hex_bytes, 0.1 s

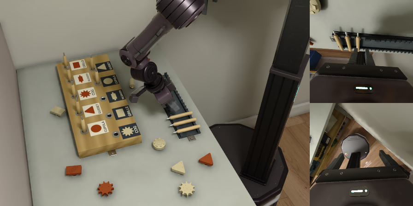R 235 799 1444, 0 100 0, 48 0 88, 110. L 70 919 959, 49 86 16, -31 0 95, 22. Base. Camera 1788, 0 69 72, 100 0 0

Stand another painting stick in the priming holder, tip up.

8008008008008008000007E07C583480B7C27FACBC800800800
